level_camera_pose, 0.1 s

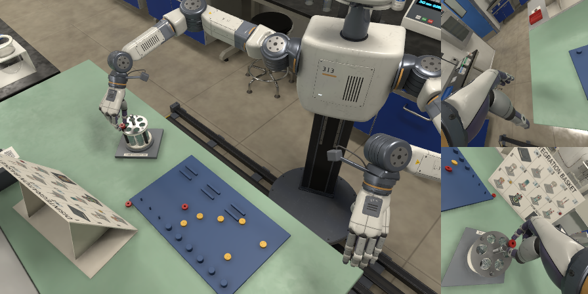R -404 881 929, 0 100 0, -37 0 -93, 9, tips 15 31 124, 16 65 125, 7 45 64, -10 42 57, -22 41 53. L 265 778 407, 0 100 0, 36 0 93, 96, tips 15 12 123, 21 -106 124, 4 -106 125, -13 -107 122, -28 -104 102. Base. Camera 1008, -4 74 67, 100 6 0
R399720482500600500463500407009t500500500i500500500m500500500r500500500l500500500 L566694352500600500536500593096t500500500i500500500m500500500r500500500l500500500 B500500500

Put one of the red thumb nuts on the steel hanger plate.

Rt490502500i510498500m500499502r500500502l501499501
